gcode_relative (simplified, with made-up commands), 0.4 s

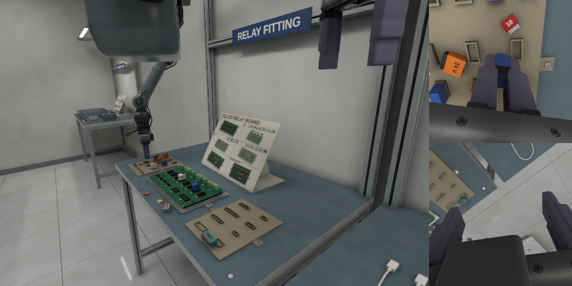R 329 -359 462, 0 0 -100, 0 -100 0, 94. L -142 547 54, 0 0 -100, -23 97 1, 14. Base. Camera 94 -671 443, 11 95 -28, 99 -13 -4

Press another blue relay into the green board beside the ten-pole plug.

T2 G91 G1 X38.3 Y-55.9 Z19.5 A-0.3 B-0.2 C-41.1 S0.0
